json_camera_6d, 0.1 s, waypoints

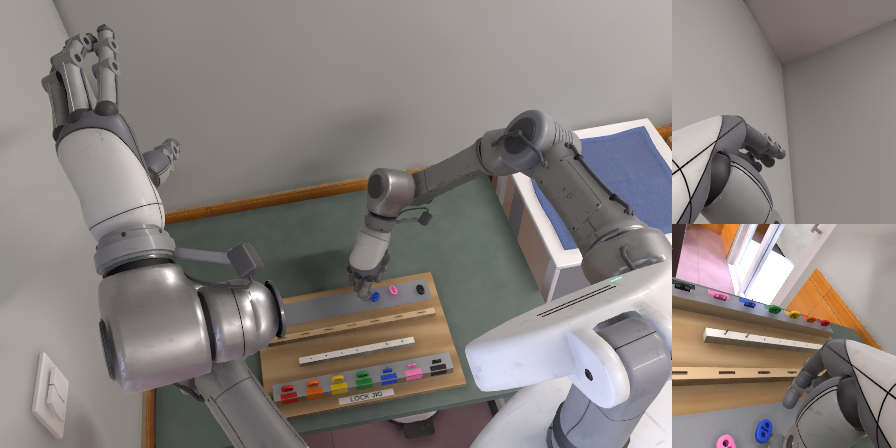R 80 138 1437, 7 65 75, -52 67 -53, 16, tips 16 28 123, 18 73 124, 7 47 80, -11 44 71. L -184 -118 623, -3 -64 77, 44 68 58, 104, tips 9 10 133, 25 -112 135, 6 -113 135, -11 -113 131. Base. Camera 1235, -8 -65 -76
{"right": {"position": [0.080, 0.138, 1.437], "rotation": [0.851, 0.355, -0.387, -0.520, 0.670, -0.529], "gripper": 0.016, "thumb": [0.016, 0.028, 0.123], "index": [0.018, 0.073, 0.124], "middle": [0.007, 0.047, 0.080], "ring": [-0.011, 0.044, 0.071]}, "left": {"position": [-0.184, -0.118, 0.623], "rotation": [0.897, -0.355, -0.264, 0.442, 0.682, 0.583], "gripper": 0.104, "thumb": [0.009, 0.010, 0.133], "index": [0.025, -0.112, 0.135], "middle": [0.006, -0.113, 0.135], "ring": [-0.011, -0.113, 0.131]}, "base": [0.000, 0.000, 0.000]}

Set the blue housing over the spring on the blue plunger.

{"right": {"position": [0.081, 0.141, 1.440], "rotation": [0.850, 0.358, -0.387, -0.522, 0.674, -0.524], "gripper": 0.015, "thumb": [0.017, 0.028, 0.123], "index": [0.018, 0.073, 0.124], "middle": [0.007, 0.048, 0.081], "ring": [-0.011, 0.044, 0.070]}, "left": {"position": [-0.183, -0.118, 0.623], "rotation": [0.897, -0.354, -0.264, 0.440, 0.683, 0.583], "gripper": 0.104, "thumb": [0.009, 0.010, 0.133], "index": [0.025, -0.112, 0.135], "middle": [0.006, -0.113, 0.135], "ring": [-0.011, -0.113, 0.131]}, "base": [0.000, 0.000, 0.001]}
